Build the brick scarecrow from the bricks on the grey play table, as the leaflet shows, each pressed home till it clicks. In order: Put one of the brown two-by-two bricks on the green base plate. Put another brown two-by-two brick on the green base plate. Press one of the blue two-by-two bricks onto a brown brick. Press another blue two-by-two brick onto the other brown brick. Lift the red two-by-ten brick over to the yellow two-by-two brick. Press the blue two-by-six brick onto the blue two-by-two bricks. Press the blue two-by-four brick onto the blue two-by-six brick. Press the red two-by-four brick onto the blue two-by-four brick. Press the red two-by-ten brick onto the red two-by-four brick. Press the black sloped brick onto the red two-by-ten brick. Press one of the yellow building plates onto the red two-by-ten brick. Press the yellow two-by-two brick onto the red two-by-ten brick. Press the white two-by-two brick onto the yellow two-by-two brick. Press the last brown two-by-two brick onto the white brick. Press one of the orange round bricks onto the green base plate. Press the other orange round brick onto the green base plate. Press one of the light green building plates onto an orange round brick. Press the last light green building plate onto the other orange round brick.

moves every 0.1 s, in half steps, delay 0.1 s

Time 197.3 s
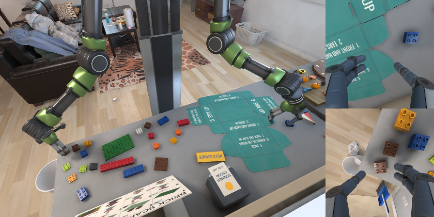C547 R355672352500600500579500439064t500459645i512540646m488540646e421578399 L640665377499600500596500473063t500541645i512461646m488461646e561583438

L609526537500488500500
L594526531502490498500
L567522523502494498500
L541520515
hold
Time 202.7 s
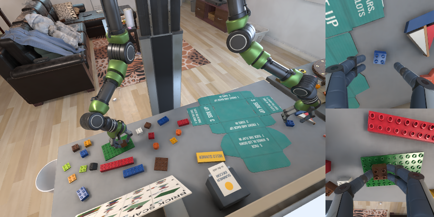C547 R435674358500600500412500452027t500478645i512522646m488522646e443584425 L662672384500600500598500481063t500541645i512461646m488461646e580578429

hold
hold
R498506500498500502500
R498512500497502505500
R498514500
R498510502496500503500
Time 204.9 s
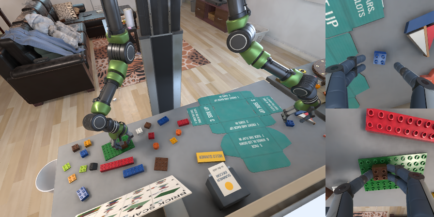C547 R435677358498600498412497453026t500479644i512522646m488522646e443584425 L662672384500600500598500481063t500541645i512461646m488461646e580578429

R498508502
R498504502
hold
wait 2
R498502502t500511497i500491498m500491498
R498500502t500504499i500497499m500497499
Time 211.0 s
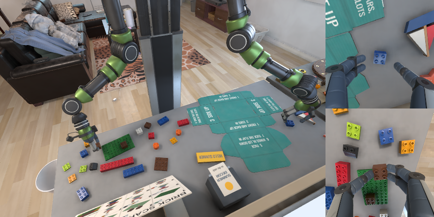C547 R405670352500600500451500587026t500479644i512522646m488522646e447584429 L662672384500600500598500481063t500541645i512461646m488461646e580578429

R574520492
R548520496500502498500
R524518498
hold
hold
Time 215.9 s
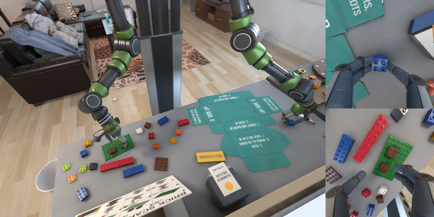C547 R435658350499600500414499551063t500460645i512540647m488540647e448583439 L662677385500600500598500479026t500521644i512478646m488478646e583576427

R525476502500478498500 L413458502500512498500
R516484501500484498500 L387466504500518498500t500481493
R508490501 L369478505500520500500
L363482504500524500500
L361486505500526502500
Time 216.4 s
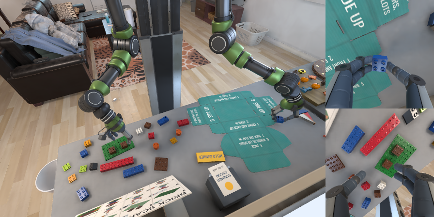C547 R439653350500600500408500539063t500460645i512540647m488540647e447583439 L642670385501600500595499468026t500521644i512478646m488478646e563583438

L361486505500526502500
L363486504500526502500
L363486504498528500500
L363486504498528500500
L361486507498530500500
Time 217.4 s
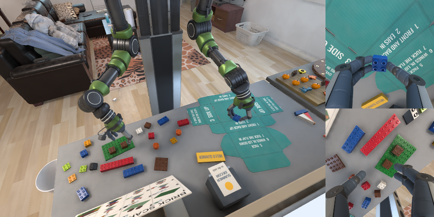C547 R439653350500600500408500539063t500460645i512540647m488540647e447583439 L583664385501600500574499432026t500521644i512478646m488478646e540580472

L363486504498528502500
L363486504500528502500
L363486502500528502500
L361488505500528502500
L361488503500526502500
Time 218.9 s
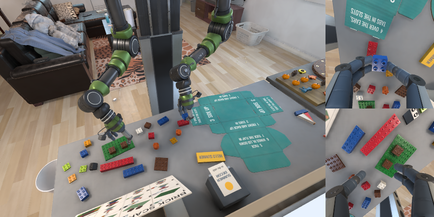C547 R439653350500600500408500539063t500460645i512540647m488540647e447583439 L518658386500600499539499408026t500521644i512478646m488478646e567581464

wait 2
R500494502 L500494502
R500482502e500482500 L500480502e500482502
R500464502e500464500 L500464502e500464500
R500448502e500450500 L500448500e500450500
R500446502e500446500 L500446502e500446500
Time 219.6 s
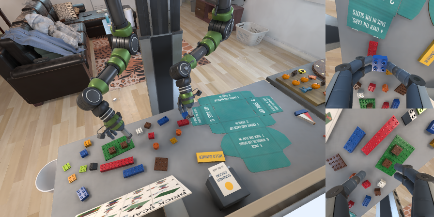C547 R439650350500600500408500539063t500460645i512540647m488540647e447581439 L518654386500600500539499408026t500521644i512478646m488478646e567579465

R500452502e500450500 L500452502e500452500
R500470502e500466500 L500470502e500466500
hold
hold
hold
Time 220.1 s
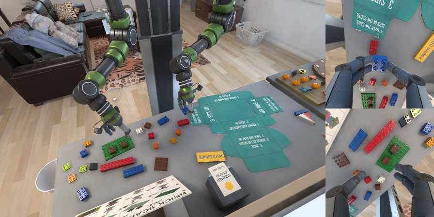C547 R439643350500600500408500539063t500460645i512540647m488540647e447572439 L518647386500600499539499408026t500521644i512478646m488478646e567570464

hold
B501496501
B502487502
B503476504
B504465506
B505456508
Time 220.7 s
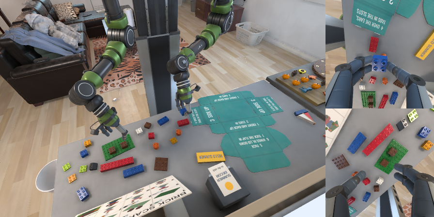C547 R435642348499600500408499538063t500460645i512540647m488540647e443572437 L513646384500600499540499408026t500521644i512478646m488478646e562570463

B507448509
B508442510
B508439511
B508437512
B508437512
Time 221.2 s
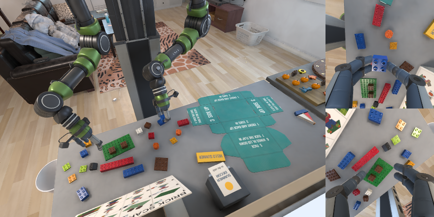C547 R410642335500600500406500535063t500460645i512540647m488540647e417572426 L487646374500600500543499410026t500521644i512478646m488478646e535570456

B508439511
B507444510
B507450509
B506457508
B504466506
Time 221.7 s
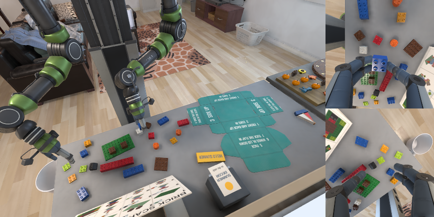C547 R386643322500600500405500531063t500460645i512540647m488540647e389572412 L461646364501600500547499412026t500521644i512478646m488478646e506570447

B503476504
B502487502
hold
hold
hold
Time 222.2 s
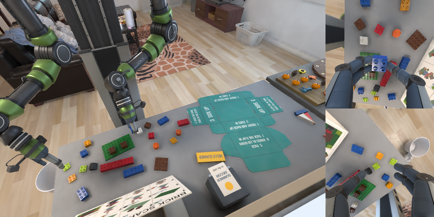C547 R379643318500600500405500530063t500460645i512540647m488540647e379572407 L454646360501600500548499412026t500521644i512478646m488478646e495570444

Lt500483494
hold
hold
hold
hold
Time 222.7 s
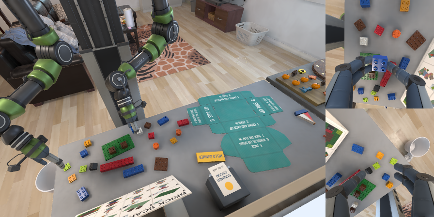C547 R379642318500600500405500530063t500460645i512540647m488540647e379572407 L454646361500600500548499412026t500521644i512478646m488478646e496570443

hold
hold
R502506510500494500500 L494506501
R501516520500488500500 L484516499
R504532538500472500500 L467532497
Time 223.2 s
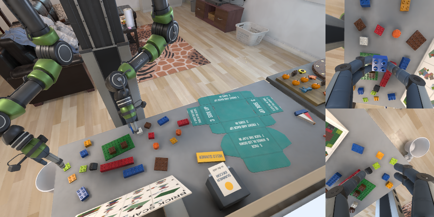C547 R380643319500600500404500529063t500460645i512540647m488540647e379572407 L454647360500600499548499412026t500521644i512478646m488478646e495570443

R507548554500456500500 L453550496502500502500
R510564571500436500500 L434568493503500504500
R510574584500422500500 L423580490505500503500
R511578591500414500500 L427580490505500503500
R511580591500412500500 L438572492
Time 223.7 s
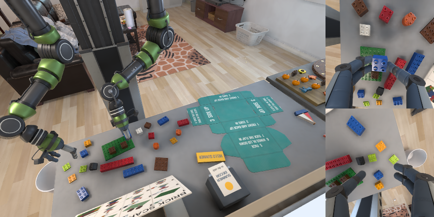C547 R381657333499600500401499483063t500460645i512540647m488540647e380571410 L440661358499600502548502412026t500521644i512478646m488478646e487573431

R512576583502422500500 L459556497
R510568573502434500500 L476540500500500502500
R509552553502454500500 L490522502
R506538534500474500500
R503522516500488500500
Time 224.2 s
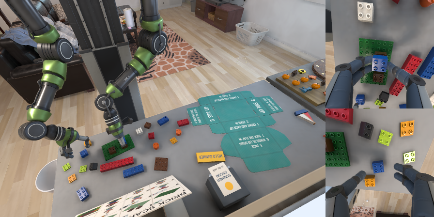C547 R383670347500600500418500443063t500460645i512540647m488540647e379571411 L434670358498600503548503412026t500521644i512478646m488478646e482573425

L500500500
hold
hold
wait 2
L500504500
L500508500498502500500
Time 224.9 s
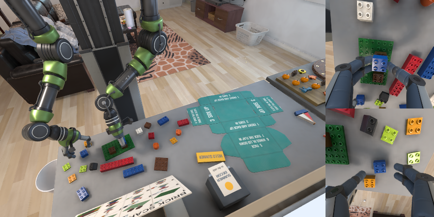C547 R383672348500600500420500441063t500460645i512540647m488540647e379571411 L434670358498600502548503412026t500521644i512478646m488478646e482573425

L500510500
L500508502
L500508502
L500508502
L502512502
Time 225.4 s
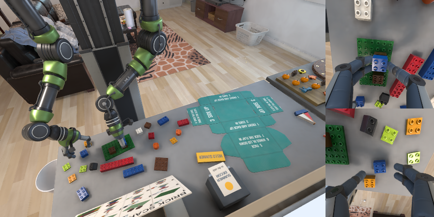C547 R383672348500600500420500441063t500460645i512540647m488540647e379571411 L434672357498600502547502412026t500521644i512478646m488478646e481573424

L502518502
hold
hold
L502506502
L500502502t500482494i500518494m500518494
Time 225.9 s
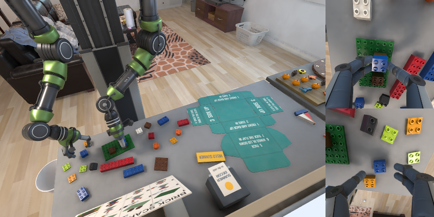C547 R383672348500600500420500441063t500460645i512540647m488540647e379571410 L434673357498600501547502412026t500521644i512478645m488478646e480573424

L500500502
hold
hold
hold
R500506502t500508500i500492500m500492500 L500500502t500491497i500509497m500509497
R500514500t500512500i500488500m500488500 L500498502t500499500i500501500m500500501
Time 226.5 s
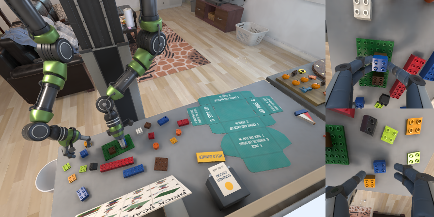C547 R383672348500600500420500441063t500460645i512540647m488540647e379571411 L434673357498600502547502412026t500521644i512479646m488479646e481573424

R502526500t500512500i500488500m500488500 Lt500501500i500498500m500498500
R502534500t500512500i500488500m500488500 L502498502t500502500i500497500m500497500
R502534500t500505500i500496500m500496500 L502492502t500503500i500496500m500497500
R500528500t500507499i500494499m500494499 L504482499t500509500i500492500m500492500
R500516500t500503500i500497500m500497500 L513462496500502500500t500516500i500485500m500485500
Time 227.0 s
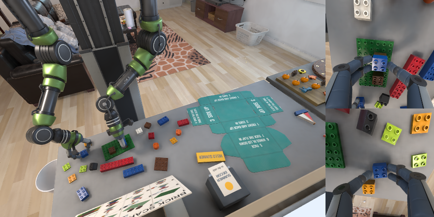C547 R383678348500600500420500441034t500475645i512525647m488525647e378572407 L434672357498600502547503412033t500525644i512475646m488475646e481573424

Rt500504500i500495500m500495500 L529446491500504500500t500515501
Rt500499500i500496500m500496500 L562452480500506500500i500490500m500490500
Rt500508497i500494498m500494498 L592472469498510498500
Rt500517494i500488496m500488496 L613494459498512498500
Rt500522491i500485495m500485495 L620508456498514498500
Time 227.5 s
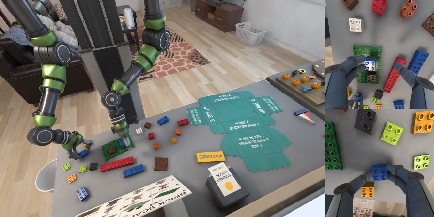C547 R383679348500600500420500441028t500477645i512522646m488522646e378572406 L445664353498600502543503410063t500541646i512460646m488461646e486573430

Rt500520492m500486495 L622516455498514498500
R500498500i500485495m500485495 L620518456495514497500
R502490502t500518493 L611518461495512497500
R504478501498498498500 L594514468
R511470504490484500500 L569510476498506498500
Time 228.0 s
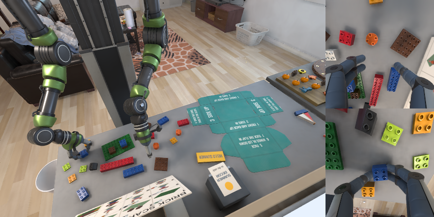C547 R383678348500600500420500441026t500479644i512522646m488522646e378572406 L470667344499600501534501406064t500541646i512460646m488460646e485572435

R519468505478468500500t500517494 L546506484
R528472508466446502500 L525502492
R532480507456428501500
R532488509452416502500
R532494509451410500500
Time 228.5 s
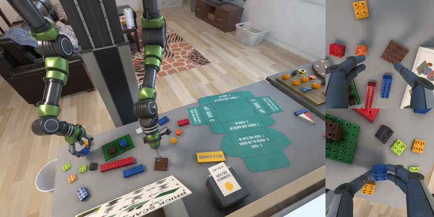C547 R388673348503598480443485419026t500479644i512522646m488522646e377570416 L478668342499600500532500405064t500541646i512460646m488460646e483573434

R532496507454408502500
R530498507456406501500 L500500500
R527498506458404501500
R527498506460404503500
R525498506462402504500
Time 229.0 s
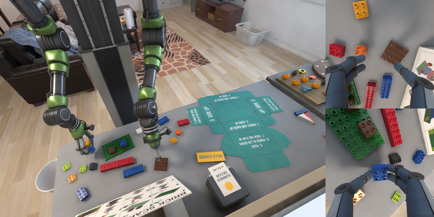C547 R395672349526587458504455411026t500479644i512522646m488522646e371566426 L478668342499600500532500405064t500541646i512460646m488460646e483573434

R525496506464402504500
R523496506466402506500
R524496508469402507500
R523496506469402509500
R523494506469402511500
